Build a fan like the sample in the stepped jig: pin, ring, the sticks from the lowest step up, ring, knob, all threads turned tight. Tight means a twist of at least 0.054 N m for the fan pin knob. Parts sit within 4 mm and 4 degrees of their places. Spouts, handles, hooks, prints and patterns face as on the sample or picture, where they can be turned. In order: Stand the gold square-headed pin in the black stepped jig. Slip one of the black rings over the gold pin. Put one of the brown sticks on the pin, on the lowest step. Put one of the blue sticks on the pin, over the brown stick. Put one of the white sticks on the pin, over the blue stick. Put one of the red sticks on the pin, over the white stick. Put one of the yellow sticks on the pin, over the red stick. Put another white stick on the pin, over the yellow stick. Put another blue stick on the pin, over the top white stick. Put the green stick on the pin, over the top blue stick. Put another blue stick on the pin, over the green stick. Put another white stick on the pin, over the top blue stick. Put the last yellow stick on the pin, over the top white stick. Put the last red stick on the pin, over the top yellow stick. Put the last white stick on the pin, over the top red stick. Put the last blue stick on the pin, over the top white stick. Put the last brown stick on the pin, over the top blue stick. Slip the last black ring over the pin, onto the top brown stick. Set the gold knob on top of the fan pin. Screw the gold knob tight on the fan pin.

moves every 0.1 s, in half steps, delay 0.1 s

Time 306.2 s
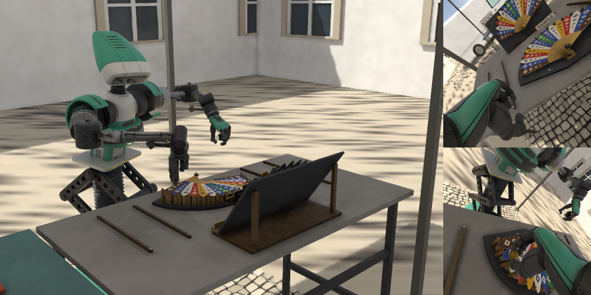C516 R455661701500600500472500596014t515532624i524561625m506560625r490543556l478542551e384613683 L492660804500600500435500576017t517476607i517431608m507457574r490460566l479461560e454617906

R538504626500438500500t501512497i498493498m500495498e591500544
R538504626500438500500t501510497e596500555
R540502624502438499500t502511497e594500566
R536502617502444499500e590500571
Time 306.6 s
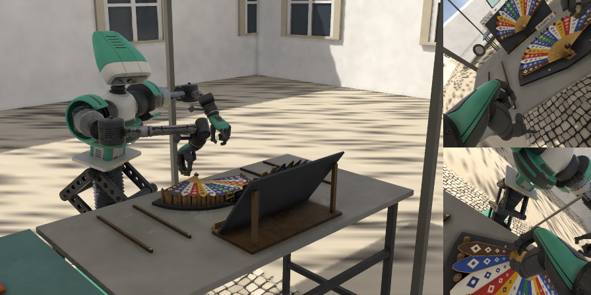C516 R464662726500600500433500575015t515532624i524562625m506560625r490543556l478542551e403612693 L492660804500600500435500576017t517476607i517431608m507457574r490460566l479461560e454617906

R530502604500450500500e575500571
R524502581500460500500t501511497i499493498e559500563
R517500555502472499500t501510497m500496498e540498547
R510500530502484499500i499494498
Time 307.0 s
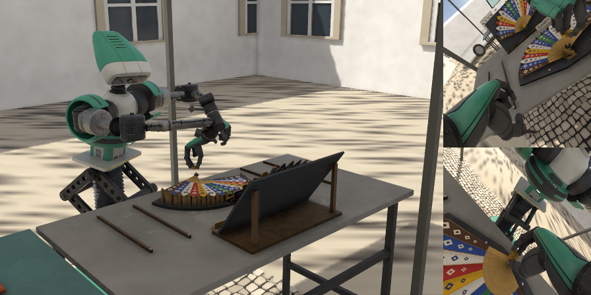C516 R469663744500600500415499552015t515532624i524562626m506560625r490543556l478542551e416612706 L492660805500600500435500576017t517476607i517431608m507457574r490460566l479461560e454617906

R505500511499494498500
R501500502
Rt501512496i498493497m500495498
Rt501513496i498492498m500494498
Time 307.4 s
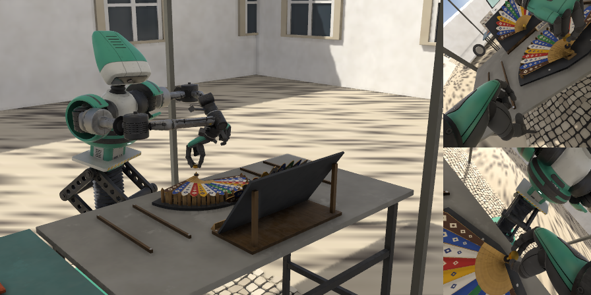C516 R470663745500600500413500550015t515532624i524562625m506560624r490543556l478542551e417612708 L492660804500600500435500576017t517476607i517431608m507457574r490460566l479461560e454617906

Rt501514496
Rt502517494i498490497m500492497
hold
Rt501514496i499491497m500493497
